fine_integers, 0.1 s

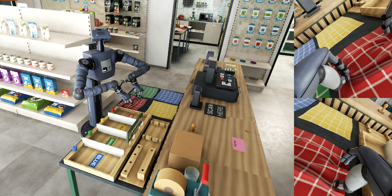R 478 -83 35, 3 19 -98, 99 12 5, 50, tips 15 14 125, 24 79 125, 6 79 126, -10 40 66, -21 39 59. L 459 86 17, 11 -18 -98, -99 -5 -10, 0, tips 16 -33 124, 22 -47 124, 8 -47 124, -10 -43 56, -22 -41 51. Base. Camera 1464 -1208 929, -50 72 -49, 80 59 5
47773,-8337,3522,-20022,-22691,-2494,4981,1516,1428,12474,2364,7907,12532,649,7911,12573,-976,4025,6612,-2149,3914,5917,45915,8556,1654,22128,-21261,3216,0,1560,-3294,12368,2191,-4659,12443,757,-4708,12433,-977,-4255,5566,-2181,-4148,5075,0,0,0

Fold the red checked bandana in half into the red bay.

47987,-8288,3204,-19836,-22828,-2577,5017,1530,1401,12474,2355,7940,12596,645,7918,12568,-978,4029,6629,-2123,3930,5900,45963,8661,1044,22169,-21245,3117,31,1750,-5382,11651,1964,-3634,12045,508,-3855,11965,-987,-4276,5536,-2138,-4129,5109,0,0,3
